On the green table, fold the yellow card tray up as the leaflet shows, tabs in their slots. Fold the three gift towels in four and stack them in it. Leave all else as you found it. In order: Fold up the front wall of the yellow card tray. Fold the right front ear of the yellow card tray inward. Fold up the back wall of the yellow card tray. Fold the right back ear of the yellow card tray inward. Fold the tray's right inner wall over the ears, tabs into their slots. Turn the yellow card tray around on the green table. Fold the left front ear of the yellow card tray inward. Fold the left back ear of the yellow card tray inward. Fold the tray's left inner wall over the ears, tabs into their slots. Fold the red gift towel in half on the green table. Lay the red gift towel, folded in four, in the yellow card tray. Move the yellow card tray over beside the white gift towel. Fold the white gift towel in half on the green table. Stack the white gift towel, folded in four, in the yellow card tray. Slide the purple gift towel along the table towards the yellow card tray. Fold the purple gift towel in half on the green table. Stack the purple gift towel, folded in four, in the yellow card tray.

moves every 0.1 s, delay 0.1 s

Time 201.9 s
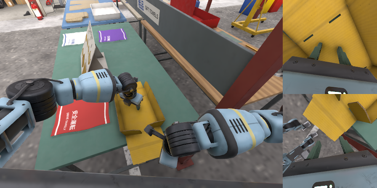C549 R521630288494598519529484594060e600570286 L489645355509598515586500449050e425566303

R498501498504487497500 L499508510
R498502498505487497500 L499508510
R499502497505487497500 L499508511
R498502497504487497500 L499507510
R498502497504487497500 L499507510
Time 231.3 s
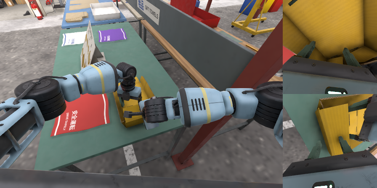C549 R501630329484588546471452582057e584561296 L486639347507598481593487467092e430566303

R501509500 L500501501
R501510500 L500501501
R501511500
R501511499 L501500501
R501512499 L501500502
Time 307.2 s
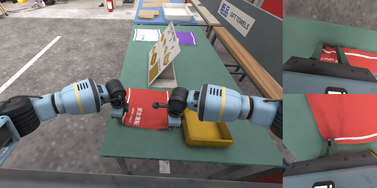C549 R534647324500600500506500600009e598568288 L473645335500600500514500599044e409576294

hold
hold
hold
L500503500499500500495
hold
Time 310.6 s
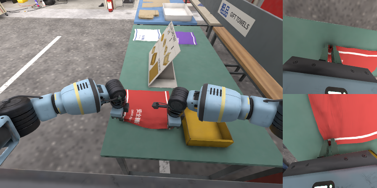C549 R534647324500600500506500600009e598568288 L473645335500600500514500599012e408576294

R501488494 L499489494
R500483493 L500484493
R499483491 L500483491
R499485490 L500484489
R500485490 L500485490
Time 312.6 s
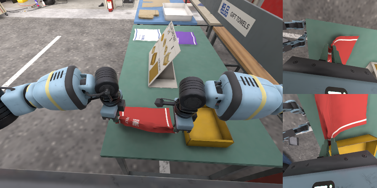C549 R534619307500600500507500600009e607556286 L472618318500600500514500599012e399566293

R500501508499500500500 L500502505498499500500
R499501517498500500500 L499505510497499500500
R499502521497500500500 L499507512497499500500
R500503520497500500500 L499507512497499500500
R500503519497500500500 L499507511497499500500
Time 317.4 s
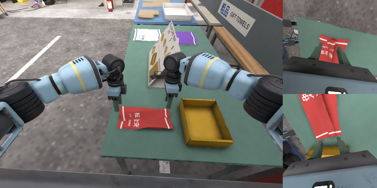C549 R531626342498598478506522597038e580559297 L471625337500598478508522597041e414566299

R492508484510501502478 L507509485510499498475
R491511486510501502500 L507511486510500497500
R491512487509500502492 L507512488509500497493
R491513487509500502500 L508514487509500498500
R491514488509501501500 L508515487509500498500
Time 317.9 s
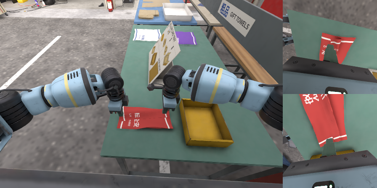C549 R527632334495600497506504600000e591562293 L475631330504600496508503600000e405571295

R490517489509501502500 L510517488509500497500
R490519491509500502500 L510519490509499497500
R493522496507500501500e501509497 L507522496507499498500
R497522503505500501500 L504522504505500498500
R499514508 L502515510
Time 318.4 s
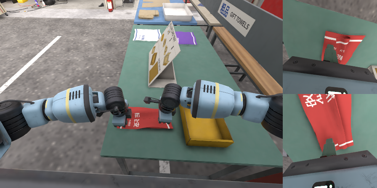C549 R522642330493599512507488599000e593567291 L479641326509599512506488599000e403577291

R500506509 L501506512501500500500
R501501510 L501500513
R501500509 L501500512
R500499509 L501499512
R500500510 L500499513
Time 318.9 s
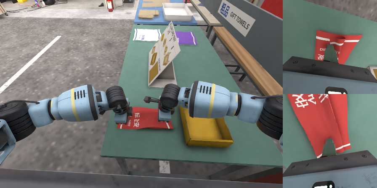C549 R523645335492599513507487599000e591569291 L480644332509599513507486599000e405578292

R500500510 L500500513
R501500510 L500500513
R501500509 L501500512
R500500509 L501500512
R500500509 L500500513
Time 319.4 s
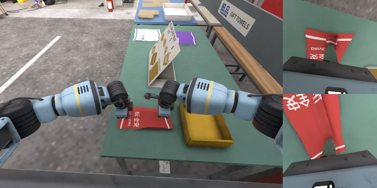C549 R523645340492599513507487599000e589569292 L480644339509599513507486599000e408577293

R500500509 L500499513
R501500510 L501500512
R501500510 L501500512
R501500509 L501500513
R500500509 L501499512
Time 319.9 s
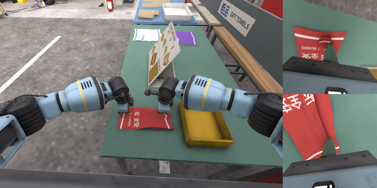C549 R523645346492599513507487599000e586569293 L481644346509599513507486599000e412576295

L500499507
hold
R501500500
hold
hold
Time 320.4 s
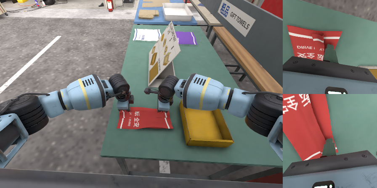C549 R523645347492599513507487599000e584569293 L481643348509599513507486599000e414576296

hold
R501494500499500500510 L499495500499500500510
R502488500498500499518 L499489500498500501517
R503487499497500498500 L498487500497500502500
R504490497496499498514 L497490497496500503513
R507492495496499498500e502491502 L495492495496500503500
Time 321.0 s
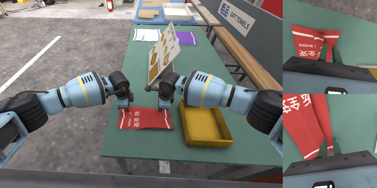C549 R524641347494599511507490599018e585567294 L480640348507599511507489599017e414574297

R509493492496499497510 L494493492496499503511
R510496491496499497500 L492496490496499503500
R510499490496499497503 L492499490496499503500
R510502491497500498500 L492502491497499502500
R509506492497500499500 L493506492497499501503
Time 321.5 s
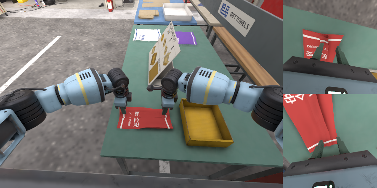C549 R529638343499600503504497600043e587564294 L477637344502600503506497600041e413572297

R506511494497500499500 L495511494498499501500
R503513497 L498513497499499501500
R500514499 L499514499
R500513500 L500512500
R500507500 L500507500
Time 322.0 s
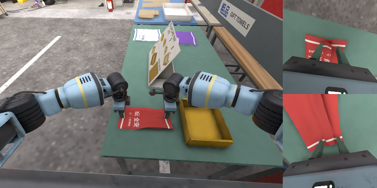C549 R531644341500600500505500600043e588567293 L474643341500600500504500600044e413575296

R500502500
hold
hold
R500501500500500500494 L500501500500500500493
hold
hold
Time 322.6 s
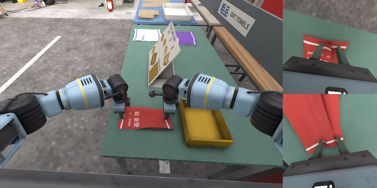C549 R531646341500600500504500600039e587568293 L474645341500600500504500600043e413575296

hold
R500500500500500500493 L500500500500500500493
hold
hold
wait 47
R500500500500500500490 L500500500500500500493
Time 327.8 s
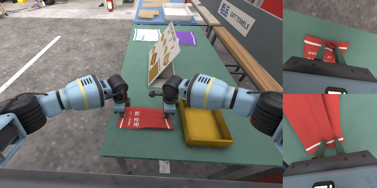C549 R531646341500600500504500600030e587568293 L474645341500600500504500600030e413575296

R500500500500500500490
hold
R500500500500500500503
R500500500500500500494 L500500500500500500490
R500500500500500500490 L500500500500500500490
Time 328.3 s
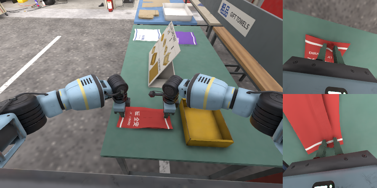C549 R531646341500600500504500600023e587568293 L474645341500600500504500600023e413575296

L500500500500500500503
R500500500500500500503
R500500500500500500494 L500500500500500500492
R500500500500500500493
hold
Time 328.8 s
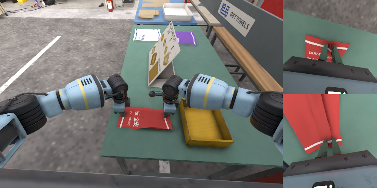C549 R531646341500600500504500600015e587568293 L474645341500600500504500600015e413575296

R501501500500500500497 L500500500500500500503
hold
hold
hold
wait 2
R500500500500500500504
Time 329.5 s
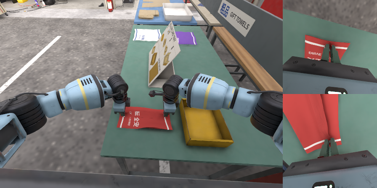C549 R531645341500600500504500600007e587567293 L474645341500600500504500600007e413575296

hold
hold
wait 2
R500500500500500500494 L500500500500500500495
R500500500500500500494
hold
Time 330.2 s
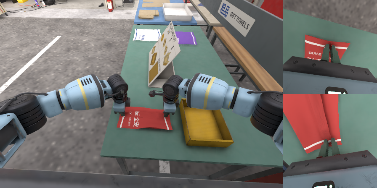C549 R531645341500600500504500600008e587567293 L474645341500600500504500600005e413575296

hold
hold
hold
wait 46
R500494498 L500494498
R500488496 L500488495
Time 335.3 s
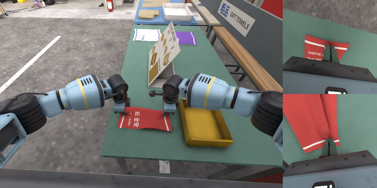C549 R531645341500600500504500600003e587567293 L474645341500600500504500600003e413575296

R500485494 L500485493
R499486492 L500487492
R499487491 L499487492
R500488491 L499488491
R500488490 L500488489
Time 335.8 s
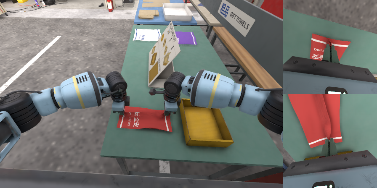C549 R531638337500600500504500600003e591564292 L474638338500600501504499600003e409573296

R500488489 L500489488
R499489489 L499489489
R499490489 L499490490
R500494493 L500494494
hold
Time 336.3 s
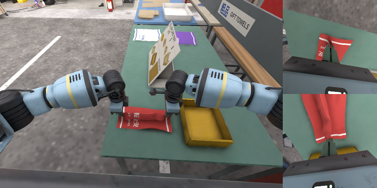C549 R531632331500600500504500600003e595562291 L474631332500600501504499600003e405571295

hold
hold
hold
R500499499 L500499498
R500494492 L499495493
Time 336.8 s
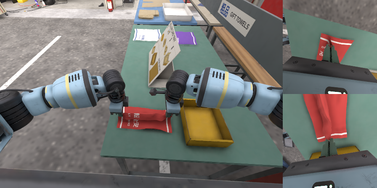C549 R531631331500600500504500600003e596561291 L474631331500600500504500600003e405571295

R500488485 L499490487
R500486480e510491497 L499488483
R500488479 L499490481499500500500
R500492478500500499500 L498494480
R501495477 L498498479498500500500
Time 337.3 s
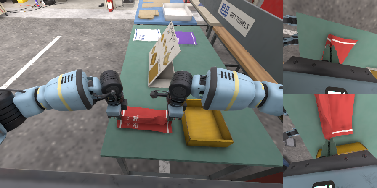C549 R531626322500600500504500600003e600559290 L473626323500600500504500600003e402570294

R501499476498500500500 L498501479497500500500
R501502475496500500500 L499504479497500500500
R501505475496500500500 L499506479496500501500
R500508476496500500500 L498508480496500501500
R500510477496500500500 L498509480496500500500
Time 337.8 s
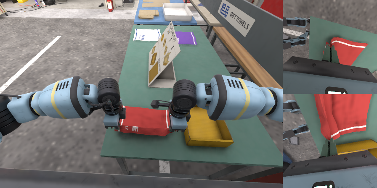C549 R531626308500600496505504600003e604560288 L473627312500600495504505600003e399571292

R501510477495500500500 L498509480496500500500
R501512478495500500500e503505497 L498511481496500500500
R500514479496500500500 L499512482496500500500
R500515481496500500500 L499513484496500500500
R500517483496500501500 L499514485496500500500
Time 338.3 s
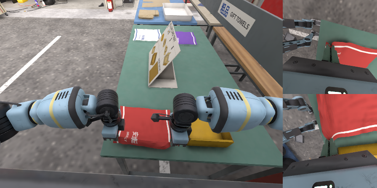C549 R531633296500599488504512599003e605563286 L472633301500599488504512599003e397575289

R500519484496500501500 L498516485496500500500
R500518486497500500500 L499515487497500501500
R500511492 L499509493498500501500
R500503497499500500500 L500503498499500500500
R500500500
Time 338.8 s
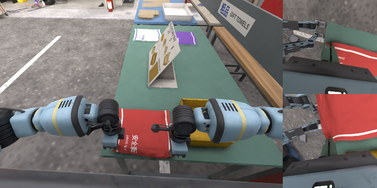C549 R531640289499599483505517598003e605569283 L471640295499598483504517598003e397579287

hold
hold
hold
hold
L499499500
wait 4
R500499498500500500527 L500499498500500500527
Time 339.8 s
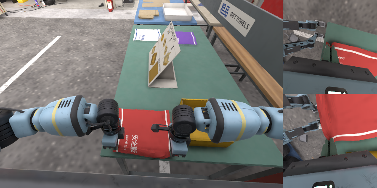C549 R531640289499598482504518598003e605569283 L471640295499598483504517598003e396579286

R500498496500500500540 L500498496500500500540
R500496496500500500540 L500496496500500500540
R500493498501500500535 L500494499500500500531
R500489506503500500500 L500489505502500500500
R500486514505500499509 L501486511505500500505
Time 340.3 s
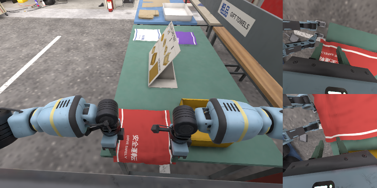C549 R531638288499599483504517598048e606568283 L471638294499598483504517598053e396579286

R500489519505500499500 L501489516506500500500
R500495522505500500500 L501495519506500500500
R500501524506500500500 L501501521505500500500
R501504523505500500500 L501504521505500499500
R501506523505500500500e496497504 L501506521505500499500
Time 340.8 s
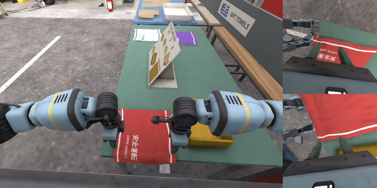C549 R531635298500600493505507600057e605565285 L472634303499600492504508600058e397576288

R500508523505500500500 L501507520505500500500
R500511521 L501511518504500500500
R501514518502500500500 L501513516
R501517515 L500516512
R501517511 L500517509
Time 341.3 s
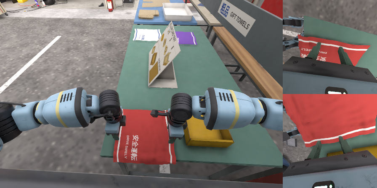C549 R532640310500600499505501600057e602566286 L472639313500600499504501600058e399577289

R500511506 L500511504
hold
hold
L500500500
hold
R500501500 L500501500
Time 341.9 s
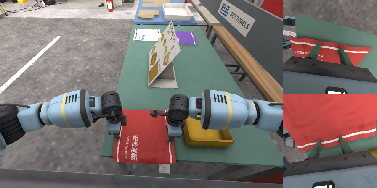C549 R532644313500600500504500600057e601568286 L472643315500600500504500600058e400578289

R500503500 L500503500
R500503500 L500503500
R500503500 L500503500
R500503500 L500503500
R500503500 L500503500
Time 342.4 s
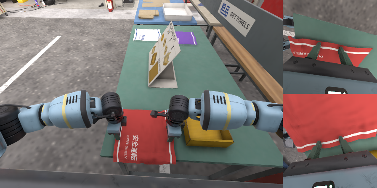C549 R532646313500600500505500600057e601569286 L472645315500600500504500600058e400579289

R500503500 L500503500
R500503500500500500495 L500504500500500500495
R500504499 L500504500500500500492
R500504499500500500493
R500504500500500500490
